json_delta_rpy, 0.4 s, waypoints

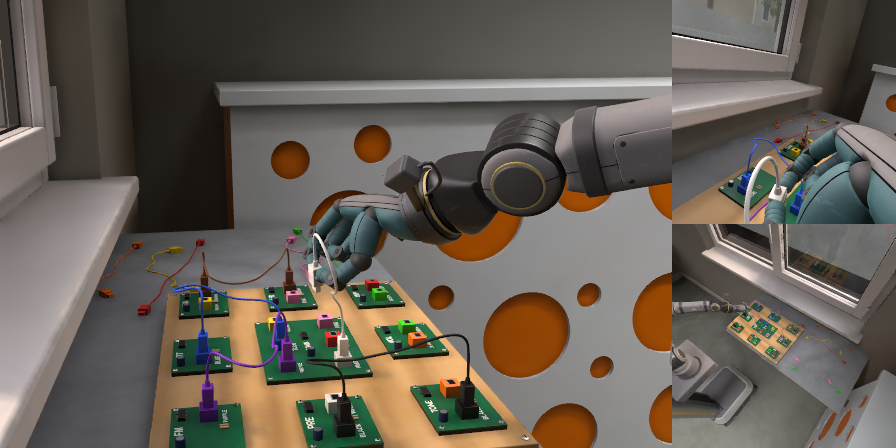R 578 -42 939, 63 -6 -77, 20 -95 24, 3, tips 14 27 91, 15 48 92, 6 37 53. Base. Camera 671 601 1133, -17 -96 -22, -98 18 -1

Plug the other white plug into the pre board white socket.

{"arm": {"position": {"x": -13.7, "y": 26.0, "z": -51.0}, "rotation": {"roll": 13.0, "pitch": -2.5, "yaw": -13.0}, "grip": 0.00, "thumb": {"thumb_x": 1.1, "thumb_y": 4.6, "thumb_z": -2.0}, "index": {"index_x": 1.1, "index_y": -5.9, "index_z": -3.0}, "middle": {"middle_x": 0.0, "middle_y": -0.2, "middle_z": -0.6}}, "base": {"forward": 0.1, "left": 0.1, "turn_left": 0.0}}
